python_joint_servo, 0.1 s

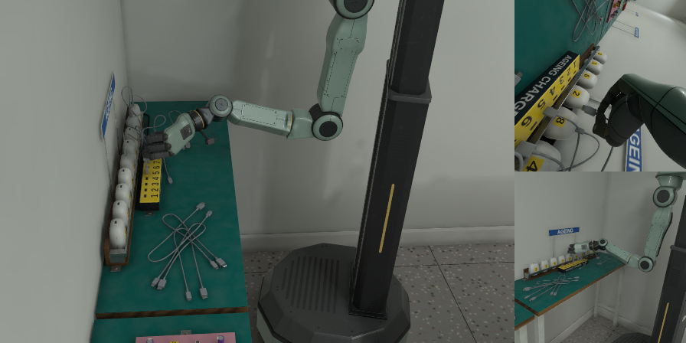R joints -16 -1 107 47 -40 -123, 632 255 139, 94 12 -30, -11 99 5, 0, tips 22 46 129, 25 64 131, 8 54 76, -14 52 68. Torso joints 655. Base. Camera 91 1732 1114, 11 -82 -56, -99 -16 4
arm.servo_j([-0.287, -0.014, 1.870, 0.817, -0.706, -2.142])
arm.gripper.move(0.000)
arm.move_thumb(0.022, 0.046, 0.129)
arm.move_index(0.025, 0.064, 0.131)
arm.move_middle(0.008, 0.054, 0.076)
arm.move_ring(-0.014, 0.052, 0.068)
torso.move(0.655)
base.move(0.000, 0.000, 0.000)

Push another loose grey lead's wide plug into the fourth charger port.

arm.servo_j([-0.296, -0.032, 1.818, 0.885, -0.633, -2.279])
arm.move_thumb(0.023, 0.050, 0.127)
arm.move_index(0.026, 0.060, 0.128)
arm.move_ring(-0.014, 0.052, 0.069)
